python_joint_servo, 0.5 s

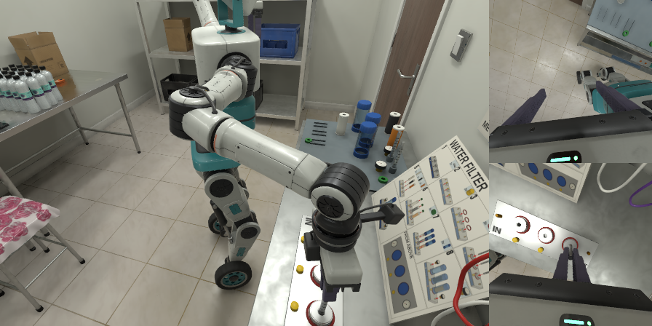R joints 78 122 -87 73 -78 80 -35, 113 -760 139, 10 -3 -100, -24 -97 0, 10. L joints 22 126 22 127 -35 99 -138, 224 298 377, 0 0 -100, 0 -100 0, 128. Torso joints 384. Base. Camera -80 -976 633, 15 79 -59, 98 -20 -3
right.servo_j([1.354, 2.128, -1.518, 1.278, -1.368, 1.394, -0.616])
right.gripper.move(0.010)
left.servo_j([0.377, 2.206, 0.376, 2.220, -0.605, 1.728, -2.409])
left.gripper.move(0.128)
torso.move(0.384)
base.move(0.000, 0.000, 0.000)

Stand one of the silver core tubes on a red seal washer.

right.servo_j([1.353, 2.129, -1.518, 1.280, -1.368, 1.393, -0.616])
right.gripper.move(0.028)
